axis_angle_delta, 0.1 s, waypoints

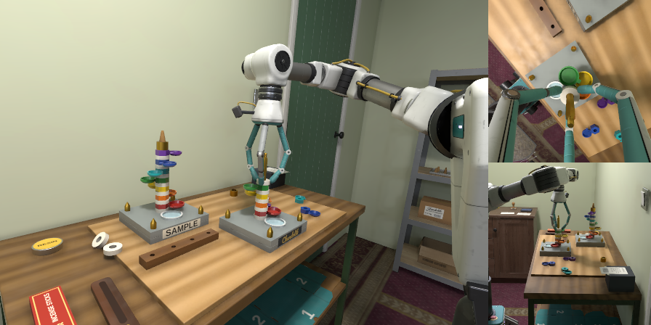R 466 -56 151, 0 -1 -100, 34 -94 1, 33, tips 0 -22 199, 20 11 199, -21 11 199. Base. Camera 153 497 310, 55 -81 -18, -82 -57 7

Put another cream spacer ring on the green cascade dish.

position: -0.1 0.0 4.1; gripper: 3.9; thumb: 0.0 -0.4 0.0; index: 0.3 0.2 0.0; middle: -0.3 0.2 0.0
